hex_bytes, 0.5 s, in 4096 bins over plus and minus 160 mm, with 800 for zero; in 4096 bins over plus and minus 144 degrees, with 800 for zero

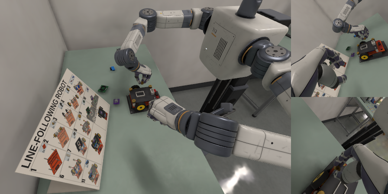R 3 546 629, 0 100 0, 84 0 55, 11, tips 15 32 124, 23 55 126, 7 60 125, -10 41 56, -22 41 51. L 63 401 283, -20 94 27, 56 34 -75, 26, tips 15 -26 125, 24 -67 125, 7 -67 126, -10 -40 66, -21 -39 60. Base. Camera 657, 3 73 68, 100 -4 0

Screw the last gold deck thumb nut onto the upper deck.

2FB8407968017FB679FFF8008008008008008008008008007FA80F7F4800800800800800800800800800BBB800800800800800800800800800800800800800800800800800800
